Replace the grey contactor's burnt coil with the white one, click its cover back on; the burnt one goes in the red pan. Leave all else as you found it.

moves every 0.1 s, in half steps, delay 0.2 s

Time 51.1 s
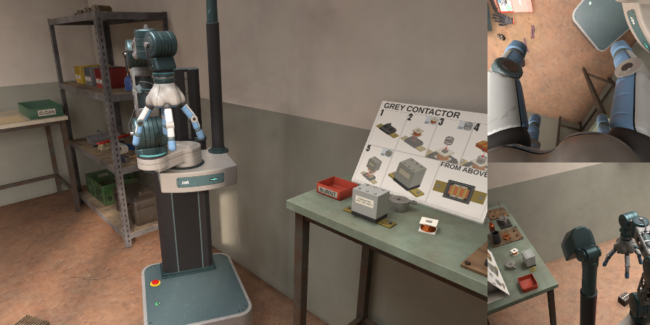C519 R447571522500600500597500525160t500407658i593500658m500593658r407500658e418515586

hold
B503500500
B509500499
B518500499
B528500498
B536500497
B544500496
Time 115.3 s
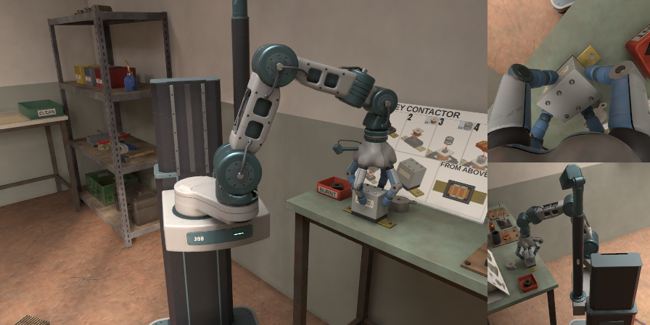C519 R588608489501600500579499562052t500465656i546500657m500535657r455500657e520518479

Rt500487500i510500500m500514500r490500500
Rt500479500i516500500m500520500r485500500
Rt500484500i510500500m500516500r491500500
Rt500492500i502500500r498500500
Rt500499501i496500500m500503500
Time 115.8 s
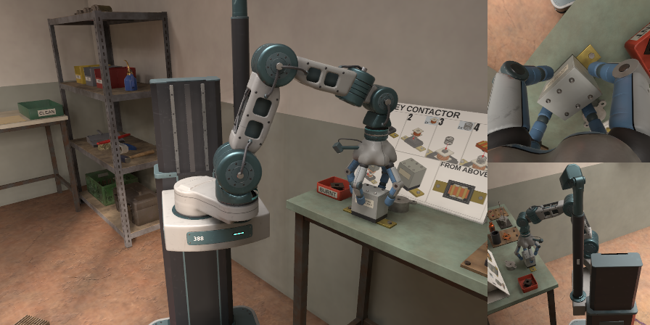C519 R588607489501600500579499562085t500447657i559500657m500551657r443500657e520518480

hold
R500490500t500493500i505500500m500508500r493500500
R500470500
R497444497
R492418494i503500500
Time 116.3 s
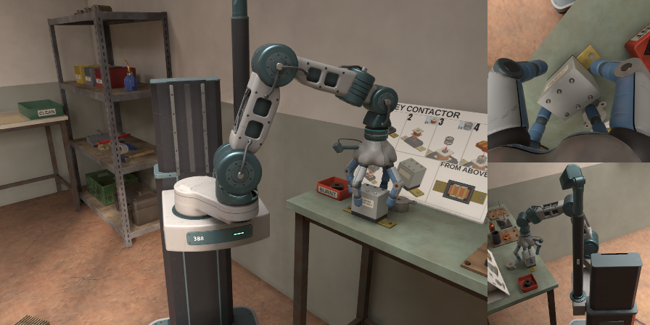C519 R588606489500600500579500562101t500440657i560500657m500560657r440500657e519518480

R478414482
R459432469
R455456464
R463474471
R479488484
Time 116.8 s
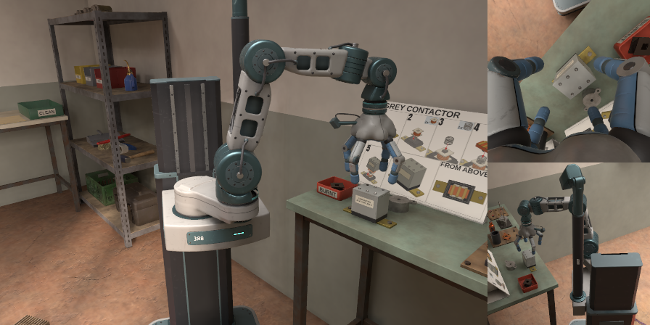C519 R582587484501600500579499562109t500436657i564500657m500564657r436500657e509515477

R492496494
hold
hold
hold
hold
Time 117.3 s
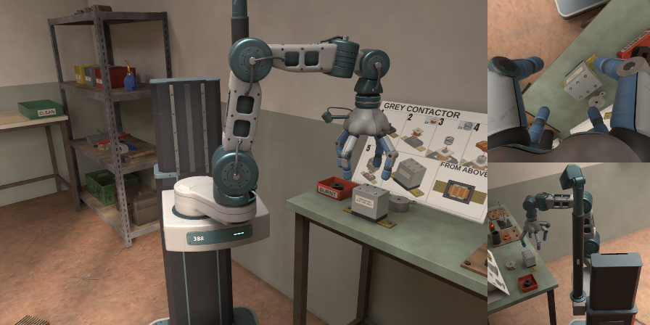C519 R578585481501600500579500562109t500436657i564500657m500564657r436500657e506515476

hold
hold
R499500498
hold
hold
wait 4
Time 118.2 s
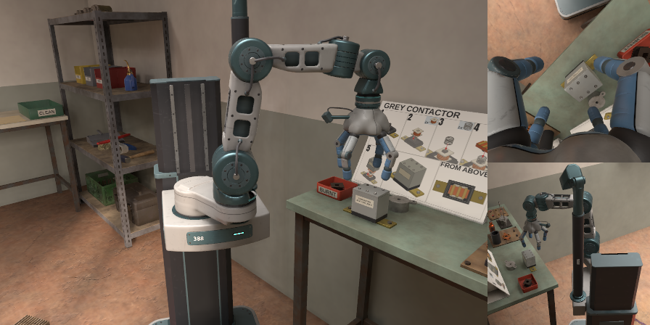C519 R578585481500600500579500562109t500436657i564500657m500564657r436500657e506515476

hold
hold
hold
hold
hold
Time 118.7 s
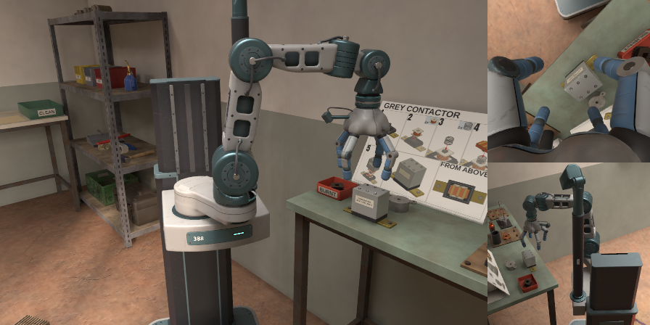C519 R578585481500600500579500562109t500436657i564500657m500564657r436500657e506515476

done
